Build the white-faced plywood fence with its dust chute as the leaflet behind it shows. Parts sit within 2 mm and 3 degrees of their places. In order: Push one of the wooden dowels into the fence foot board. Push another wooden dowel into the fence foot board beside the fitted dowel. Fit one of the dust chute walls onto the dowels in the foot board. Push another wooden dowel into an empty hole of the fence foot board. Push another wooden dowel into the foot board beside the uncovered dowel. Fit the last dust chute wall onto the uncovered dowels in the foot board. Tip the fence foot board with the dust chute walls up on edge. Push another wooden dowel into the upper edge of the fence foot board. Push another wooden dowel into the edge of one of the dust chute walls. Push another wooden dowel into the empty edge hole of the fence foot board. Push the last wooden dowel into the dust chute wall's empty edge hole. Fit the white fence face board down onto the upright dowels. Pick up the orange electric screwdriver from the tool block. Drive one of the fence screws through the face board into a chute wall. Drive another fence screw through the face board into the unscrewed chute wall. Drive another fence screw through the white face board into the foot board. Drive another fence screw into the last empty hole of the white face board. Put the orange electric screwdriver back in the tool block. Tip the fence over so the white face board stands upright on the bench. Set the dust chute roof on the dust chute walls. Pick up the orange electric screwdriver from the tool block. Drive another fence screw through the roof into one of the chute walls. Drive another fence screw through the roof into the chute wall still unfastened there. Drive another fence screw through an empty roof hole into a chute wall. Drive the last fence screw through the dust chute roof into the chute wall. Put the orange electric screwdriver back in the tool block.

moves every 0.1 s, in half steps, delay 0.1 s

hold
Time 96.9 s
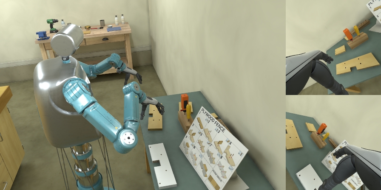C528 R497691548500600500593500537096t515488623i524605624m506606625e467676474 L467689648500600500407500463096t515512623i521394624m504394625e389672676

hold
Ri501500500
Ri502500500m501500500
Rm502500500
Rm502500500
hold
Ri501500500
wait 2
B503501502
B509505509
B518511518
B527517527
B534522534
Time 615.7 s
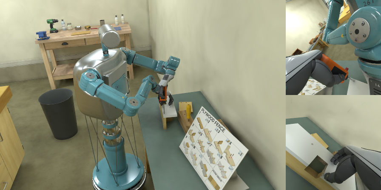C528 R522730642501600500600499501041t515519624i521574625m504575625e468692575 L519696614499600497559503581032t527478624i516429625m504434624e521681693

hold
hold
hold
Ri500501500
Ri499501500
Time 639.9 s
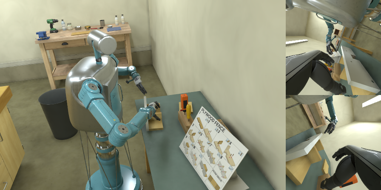C528 R507728609548578539497457590080t515499624i522594625m504594625e456689504 L485728687551578465497542591080t515501624i521406625m504406625e393691731

hold
hold
hold
L499500502
L501500503
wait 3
B500503497
B499514488
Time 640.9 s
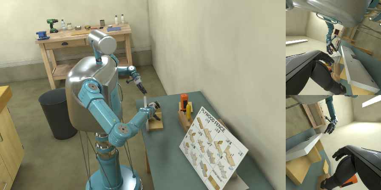C528 R507728609548578539497457590080t515499624i522594625m504594625e456689504 L485728688551578465497542591080t515501624i521406625m504406625e393691731

B499528475
B499542463
B498551455
B498555451
B499553451
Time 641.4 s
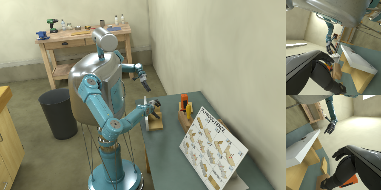C528 R508728616553578532508457590080t515499624i522594625m504594625e445689517 L496728698546579459508542590080t515501624i521406625m504406625e407691749

B499547457
B499537466
B499523479
hold
hold
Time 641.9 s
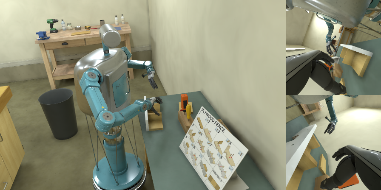C528 R510728624557579525520458588080t515499624i522594625m504594625e433689536 L508728706541578453520543588080t515501624i521406625m504406625e429691771

hold
hold
hold
hold
hold
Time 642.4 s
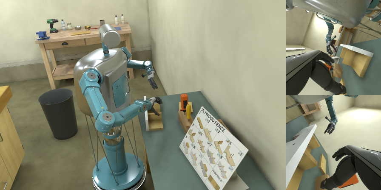C528 R509728623557578525519458588080t515499624i522594625m504594625e433689535 L507728705541578453519542588080t515501624i521406625m504406625e429691771

L518506489503484505500t500503500i500497500m500497500
L538514476503468511500t500508500i500491500m500491500
L549518466504460514500t501511499i500490499m500489500
L552518465506458516500i500493499
L550516464506458516500m500496500e558488521
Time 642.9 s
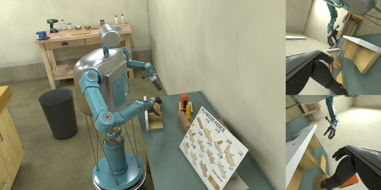C528 R509728623557578525519457588080t515499624i522594625m504594625e433689535 L516731701543583466496540592096t515510624i521396625m504396625e433691772

L550516464504458514500e549522497
L552514465502456513500e529574456
L554514466504454514500
L556516464506454514500
L558518465506454514500
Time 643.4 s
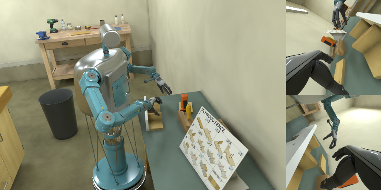C528 R509728623557578525519458588080t515499624i522594625m504594625e433689535 L529736692541590486456532584096t516512623i521395624m504394625e443703766

L558518467504454516500
L556518466504456516500
L556518466506456514500
L558518467506456514500
L558520467506456516500
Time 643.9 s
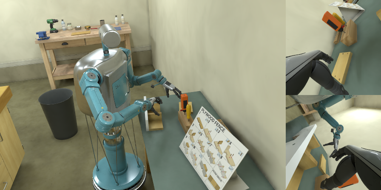C528 R509728623557579525519458588080t515499624i522594625m504594625e433689535 L544741683529596505422520559096t516512623i521395624m504394625e455724737

L556520466506456516500e563512404
L556518466506456514500e573498427
L555518468506458514500e582486449
L550516473505462512500e576480462
L540512478504470509500e561478470
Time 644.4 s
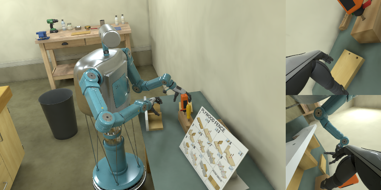C528 R509728623557579525519458588080t515499624i522594625m504594625e433689535 L558746675509598518403505525096t516512623i521395624m504394625e474727715

L527508485502480507500e543482479
L517506490501486504500e528488489
hold
L502500499
hold
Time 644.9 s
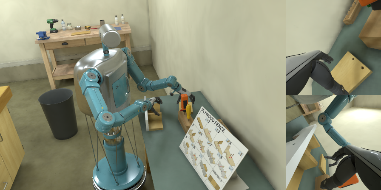C528 R509728623557578525519457588080t515499624i522594625m504594625e433689535 L563748672502598521401500510096t516512623i521395624m504394625e485723710

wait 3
L500520500
L500538500
L500542500
L500534500
L500528500
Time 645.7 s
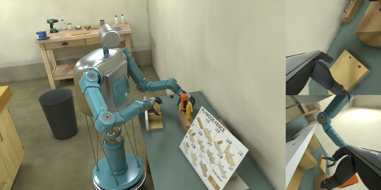C528 R509728623557578525519457588080t515499624i522594625m504594625e433689535 L563754672502598521401500510096t516512623i521395624m504394625e483723710

L500522500
L500512500
hold
L500502500
Lt499492502m500503500
Lm500505500
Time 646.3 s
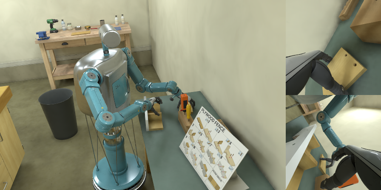C528 R509728623557578525519457588080t515499624i522594625m504594625e433689535 L563758672502598520401500510096t516513623i521394624m504394625e482724710

Lt500495501m500505500
Lm499500500
Lt500493502i500504502m500501501
Lt500490503i500506502m500502501
hold
Lt500490502m500504500
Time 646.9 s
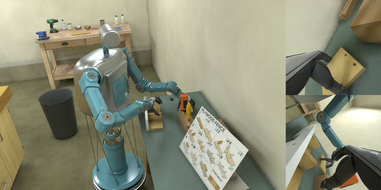C528 R509728623557578525519457588080t515499624i522594625m504594625e433689535 L563758672502598520401500510096t515509624i521394624m504396626e482724710

Lt501490502
hold
hold
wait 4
L501502498
hold
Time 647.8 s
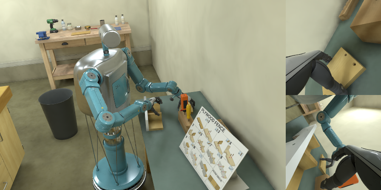C528 R509728623557578525519457588080t515499624i522594625m504594625e433689535 L563758672502598520401500510096t515508624i521394624m504396625e482724710

hold
hold
L498502499502504501500
L496502501502510501500
L494502500500518500500
L492502500500524500500
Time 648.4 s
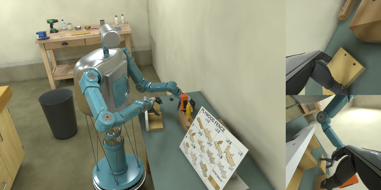C528 R509728623557578525519457588080t515499624i522594625m504594625e433689535 L563758672503598521401500513096t515508624i521394624m504396625e482724711

L488502497500532500500
L488502497500538500500t498492501i500506502
L487502496500540500500
L486502498500540500500
L486500498499540502500
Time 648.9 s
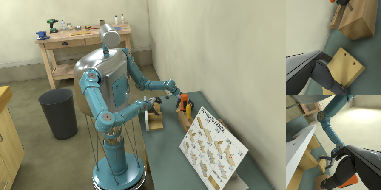C528 R509728623557578525519457588080t515499624i522594625m504594625e433689535 L560759671509598520409500541096t516508624i521394624m504396625e481723720

L488500499499540502500
L488500497500540500500
L488502497500540500500
L488502499500540500500
L488500499499540502500
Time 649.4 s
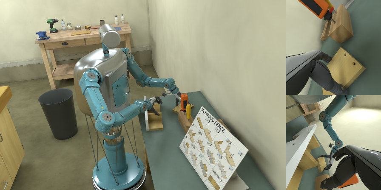C528 R509728623557578525519457588080t515499624i522594625m504594625e433689535 L557759670515598515429500571096t515508624i520394624m504396625e482720730

L488500499499540502500
L490500499500540500500
L488502499502540501500
L488502499502540501500
L488500499500540500500
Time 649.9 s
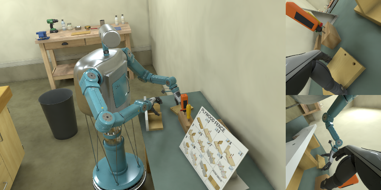C528 R509728623557578525519457588080t515499624i522594625m504594625e433689535 L554759670520598509459500591096t515508624i520394624m504396625e486715739

L488500499499540502500
L488502499499538502500
L490502499502538501500t498492502i501507502
L488500499502540501500
L488500499500540500500
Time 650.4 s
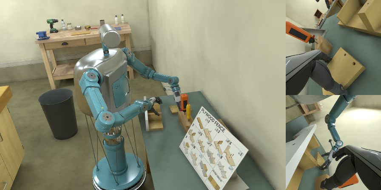C528 R509728623557578525519457588080t515499624i522594625m504594625e433689535 L551759669521598501494500600096t515508624i520394624m504397625e491710742

L490502499500540500500t499490502i501504502
L490502499500540500500
L488500499502540501500
L488502499502540501500
L490502499500540500500
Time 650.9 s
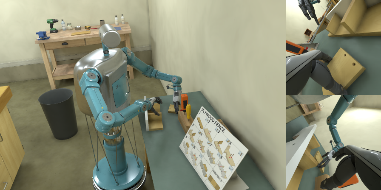C528 R509728623557578525519457588080t515499624i522594625m504594625e433689535 L548758668520598494530500595096t514509624i521394624m504397625e496707740

L490502499500540500500
L490502499502540501500
L490502499502540499500
L490502499501540498500
L490502499500540500500t501490502
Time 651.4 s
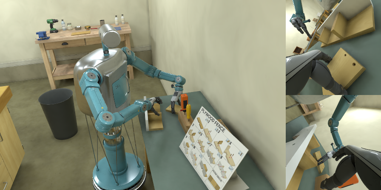C528 R509728623557578525519457588080t515499624i522594625m504594625e433689535 L545758668516598487562500579096t514509624i521395624m504397625e501705735

L488502499502540501500
L490502497502538499500
L490502497501538498500
L490502499500540500500
L490502499502540501500
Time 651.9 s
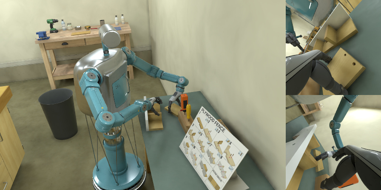C528 R509728623557578525519457588080t515499624i522594625m504594625e433689535 L542758667511598482585500552096t515509624i521395624m504397625e505703729

L490502497502540499500
L490502497501540498500
L490502497501538498500
L492502498501534498500
L494502498500528500500
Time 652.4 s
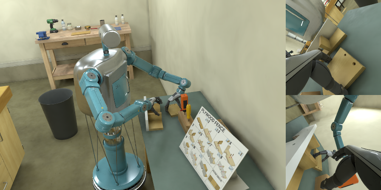C528 R509728623557578525519457588080t515499624i522594625m504594625e433689535 L539758667504598479598500519096t515509624i521395624m504398625e509701722

L496504499500522500500t498490502
L498502499501514498500
L498502499501508498500
hold
hold
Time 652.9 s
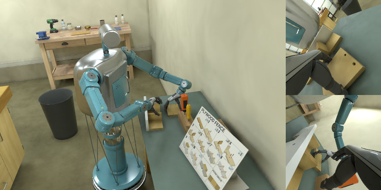C528 R509728623557578525519457588080t515499624i522594625m504594625e433689535 L538758666500598479600500501096t515509624i521395624m504398625e511700718

Lt499493501i501504501m500501500
Lt500498500i500501500
Lt500501500i500499500m500499500
Lt500501500m500498500
Lt500501500m500497500
Lt500501500m500497500
Lt500501500i500499500
hold
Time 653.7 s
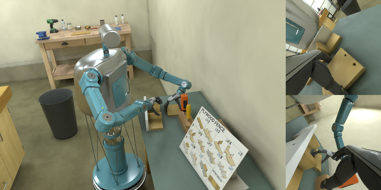C528 R509728623557578525519457588080t515499624i522594625m504594625e433689535 L538759666500598479600500501096t515513623i521394624m504395625e511700718

hold
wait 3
L500492500
L500482500
L502474501t500501500e507486510
L502470501t501500500e513480514
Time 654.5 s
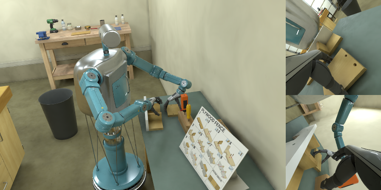C528 R509728623557578525519457588080t515499624i522594625m504594625e433689535 L538757666500598479600500501096t515513623i521393624m504394625e511700719

L500470500e511482512
L498472499t500499501
L500478500i501501501
L500484500e507490504
Le505490504
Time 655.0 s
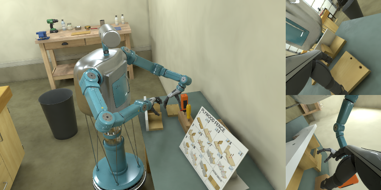C528 R509728623557578525519457588080t515499624i522594625m504594625e433689535 L538750666501598479600500501096t515512623i521393624m504394625e513696722

Li500499500
hold
hold
hold
hold
L500500500
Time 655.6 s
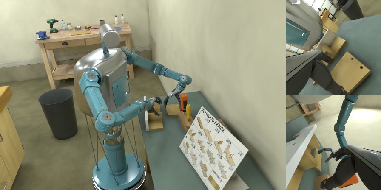C528 R509728623557578525519457588080t515499624i522594625m504594625e433689535 L538749666501598479600500501096t515513623i521394624m504394625e514695722

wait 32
R517510513498494506500t500502500i500497500m500499500 L495494511495480503500t500495502i500504501m500501500
R536520525497488510500t500508500i500492500m500493500 L491488522492462506500t500487502i500510501m500506500
R547526532495486511500t500513500i500487500m500488500e588450528 L493488525491460508500t500483502i500515501m500512500
R547530530495488509500t500513500i500487500m500488500e572474538 L494490519491466508500t500487500i500512500m500512500
R548532528496486507500t500512500i500488500m500488500e551516546 L496490515491468508500t500491500i500512500m500512500
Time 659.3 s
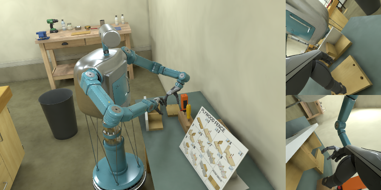C528 R517732629549582528515461591062t515508624i521584625m504585625e446682539 L536747670502597474597504524079t515498625i521407625m504403625e510696731

R554536536498484506500t500509500i500495500m500495500 L498488520492464512500t500490500i500512500m500512500
R561544547501480502500t500503500i500496500m500495500 L499486525491458516500t500487500i500512500m500512500
R564546554504480499500t500502500m500496500 L500482527491456518500i500506500m500512500
R559548557505484497500t500502500i500497500m500498500 L502482530491456518500t500497500i500505500m500507500
R548542551505490497500t501516497i499489498m500495499 L502484528491456518500t500498500i500504500m500505500
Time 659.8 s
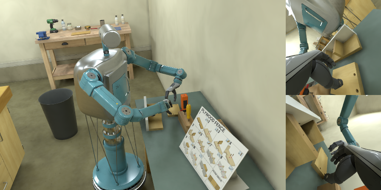C528 R531743641542583536501460592042t515518624i521575625m504575625e457695558 L536743676500595468580519556047t515483625i521422625m504421626e503697743

R536534542t500502500i500499500m500499500 L503486524492456521500t500501500i500501500m500501500
R521520523502500499500t500498500i500503500 L504488522492456521500t500495499i500503499m500502499
Ri500506501 L507490521492456521500t500500499i500501500m500501500e469486541
L505496518494456521500t500496500i500503500m500502500
Rm500501500 L506504514494454521500t500499500i500500501
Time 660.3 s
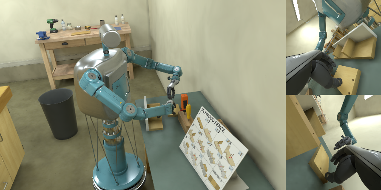C528 R538749648541582540497457590039t515520624i521574625m504574625e461701574 L537739682498592461546536581041t515481624i521426625m504424625e495695755

L503514511493456519500t500497500i500501500
L502522507492460514500t500501500i500499500
L497536503492460514500t500501500
L496546501494460515500
L496534501495474509500
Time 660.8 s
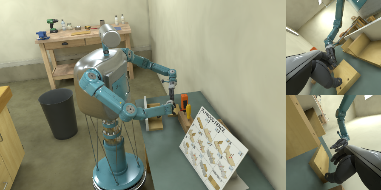C528 R538749648541582540498457590040t515520624i521574625m504575625e461701574 L537745684500589454506546589040t515480624i521426625m504425625e485695762

hold
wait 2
L500500500
hold
hold
R499514502 L502514499
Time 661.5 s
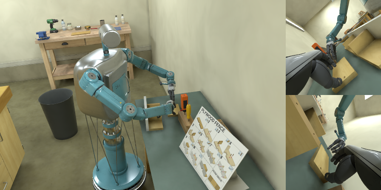C528 R538749648541582540498457590040t515520624i521574625m504575625e461701574 L537748684501588453498547588040t515481624i521426625m504426625e482697763

R499526502 L502528499
R501530504499498502500 L501532496
R501526504 L500526494
R500518508 L500518494
R499510510 L500510492
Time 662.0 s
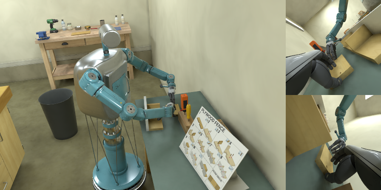C528 R538755649540582540497458591040t515520624i521574625m504575625e461703579 L538754683501588453498547588040t515481624i521426625m504426625e482701760

R499504512 L501504490
R499502512 L501502488
R501500513 L500500485
R501500513e506494502 L499500487
R499500510e504494499 L499500489
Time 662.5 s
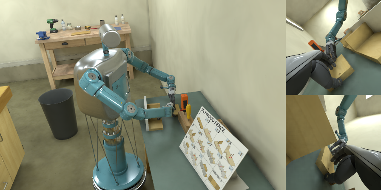C528 R538756652540582540497458591042t515517624i521574625m504575625e462703581 L538755680501588453498547588043t515483624i521426625m504426625e482702758

R500500508500500500500e501498502 L500502492t500496500
Rt502505500 Lt501495500
Lt501494500
Rt502507500 L499502496t501493500
Rt503508500 Lt501492500
Rt503509500 Lt501492500
Rt504510500 Lt501491499
Rt504511500 Lt501491499
Rt504511499 Lt501490499
